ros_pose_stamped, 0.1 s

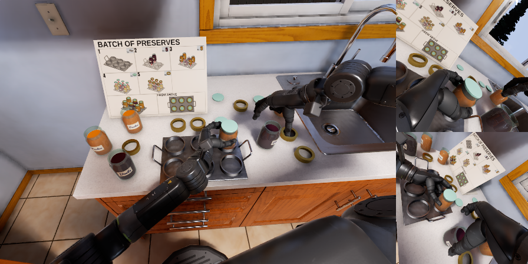R 352 -379 144, -1 -1 -100, 90 43 -1, 92, tips 15 -7 124, 24 100 126, 6 101 126, -10 41 64, -22 40 58. L 416 -266 69, 15 -95 -27, -99 -15 0, 59, tips 15 -9 125, 24 -83 125, 6 -83 125, -10 -40 60, -21 -40 54. Base. Head -20 50. Camera 63 -30 566, 61 -22 -76, -34 -94 0
right_pose: {position: {x: 0.3520, y: -0.3792, z: 0.1443}, orientation: {x: -0.535, y: -0.845, z: 0.005, w: 0.000}}
right_gripper: {position: 0.0923}
right_thumb: {thumb_x: 0.0151, thumb_y: -0.0069, thumb_z: 0.1245}
right_index: {index_x: 0.0241, index_y: 0.1001, index_z: 0.1256}
right_middle: {middle_x: 0.0065, middle_y: 0.1006, middle_z: 0.1256}
right_ring: {ring_x: -0.0101, ring_y: 0.0408, ring_z: 0.0640}
right_little: {little_x: -0.0219, little_y: 0.0396, little_z: 0.0580}
left_pose: {position: {x: 0.4161, y: -0.2657, z: 0.0695}, orientation: {x: 0.605, y: -0.519, z: 0.459, w: 0.391}}
left_gripper: {position: 0.0586}
left_thumb: {thumb_x: 0.0149, thumb_y: -0.0094, thumb_z: 0.1249}
left_index: {index_x: 0.0240, index_y: -0.0828, index_z: 0.1253}
left_middle: {middle_x: 0.0063, middle_y: -0.0832, middle_z: 0.1251}
left_ring: {ring_x: -0.0098, ring_y: -0.0402, ring_z: 0.0599}
left_little: {little_x: -0.0206, little_y: -0.0399, little_z: 0.0540}
base: {forward: 0.0000, left: 0.0000, turn_left: 0.000}
head: {pan: -0.351, tilt: 0.868}

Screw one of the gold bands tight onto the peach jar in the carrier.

right_pose: {position: {x: 0.3275, y: -0.4214, z: 0.1443}, orientation: {x: -0.459, y: -0.889, z: 0.005, w: 0.000}}
right_gripper: {position: 0.0920}
right_index: {index_x: 0.0240, index_y: 0.1000, index_z: 0.1256}
right_middle: {middle_x: 0.0065, middle_y: 0.1008, middle_z: 0.1256}
right_ring: {ring_x: -0.0101, ring_y: 0.0408, ring_z: 0.0655}
right_little: {little_x: -0.0209, little_y: 0.0397, little_z: 0.0587}
left_pose: {position: {x: 0.4160, y: -0.2658, z: 0.0700}, orientation: {x: 0.605, y: -0.519, z: 0.460, w: 0.391}}
left_gripper: {position: 0.0441}
left_thumb: {thumb_x: 0.0179, thumb_y: -0.0443, thumb_z: 0.1178}
left_index: {index_x: 0.0226, index_y: -0.0632, index_z: 0.1224}
left_middle: {middle_x: 0.0054, middle_y: -0.0656, middle_z: 0.1211}
left_ring: {ring_x: -0.0099, ring_y: -0.0412, ring_z: 0.0577}
left_little: {little_x: -0.0206, little_y: -0.0398, little_z: 0.0524}
base: {forward: 0.0001, left: 0.0001, turn_left: 0.000}
